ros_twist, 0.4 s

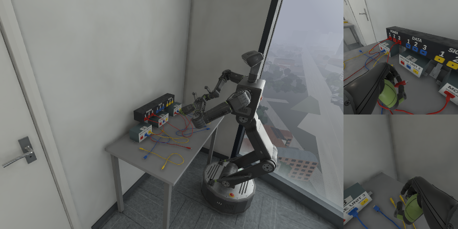R 480 -192 897, 60 22 -77, 34 -94 0, 11, tips 17 29 106, 18 65 108, 7 44 74, -10 40 66, -22 39 60. L 517 129 881, 52 -28 -81, -48 -88 0, 1, tips 18 -35 106, 18 -57 108, 6 -45 64, -10 -42 57, -22 -42 52. Base. Camera -102 1433 1609, 43 -78 -46, -86 -51 5

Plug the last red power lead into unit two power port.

right_twist: {linear: {x: 0.000, y: 0.000, z: 0.000}, angular: {x: 0.00, y: 0.00, z: 0.00}}
right_gripper: {position: 0.010}
right_thumb: {thumb_x: 0.000, thumb_y: 0.000, thumb_z: 0.000}
right_index: {index_x: 0.000, index_y: 0.000, index_z: 0.000}
right_middle: {middle_x: 0.000, middle_y: 0.000, middle_z: 0.000}
right_ring: {ring_x: 0.000, ring_y: 0.000, ring_z: 0.000}
right_little: {little_x: 0.000, little_y: 0.000, little_z: 0.000}
left_twist: {linear: {x: 0.072, y: 0.145, z: -0.018}, angular: {x: 0.02, y: 0.08, z: 0.68}}
left_gripper: {position: 0.000}
left_thumb: {thumb_x: 0.000, thumb_y: 0.000, thumb_z: 0.000}
left_index: {index_x: 0.000, index_y: 0.000, index_z: 0.000}
left_middle: {middle_x: 0.000, middle_y: 0.000, middle_z: 0.000}
left_ring: {ring_x: 0.000, ring_y: 0.000, ring_z: 0.000}
left_little: {little_x: 0.000, little_y: 0.000, little_z: 0.000}
cmd_vel: {linear: {x: 0.000, y: 0.000}, angular: {z: 0.000}}
